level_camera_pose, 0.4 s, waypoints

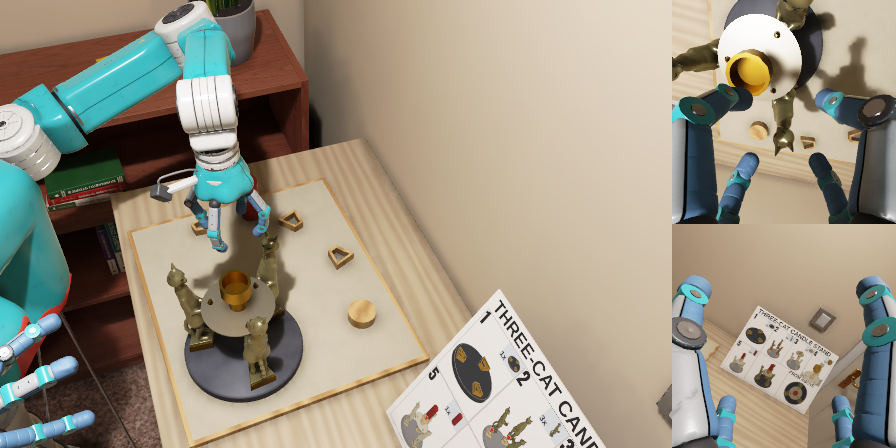R -215 542 287, 86 7 50, 47 25 -85, 126, tips 0 -73 123, 72 0 123, 0 72 123, -72 0 123. L -138 751 678, 6 100 -6, -97 7 23, 66, tips 0 40 123, 40 0 124, 0 -39 123, -39 0 123. Base. Camera 1024, 2 74 67, 100 -2 0
R446635322586507550547525415126t500500500i500500500m500500500r500500500 L466688420506600494403507523066t500500500i500500500m500500500r500500500 B500500500

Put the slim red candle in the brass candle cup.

L463696458524595480403523495066
